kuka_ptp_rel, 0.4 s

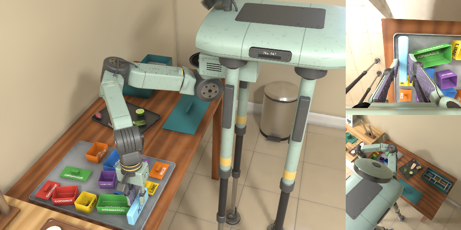R joints -30 108 -91 100 -73 86 38, 304 501 87, 1 0 -100, 100 3 1, 22. Torso joints 565. Base. Camera -110 1132 961, 32 -74 -60, -93 -36 -5

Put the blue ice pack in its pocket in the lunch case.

PTP_REL {A1 12.16, A2 0.43, A3 9.08, A4 8.66, A5 2.78, A6 5.40, A7 7.10}
GRIP(15.9)
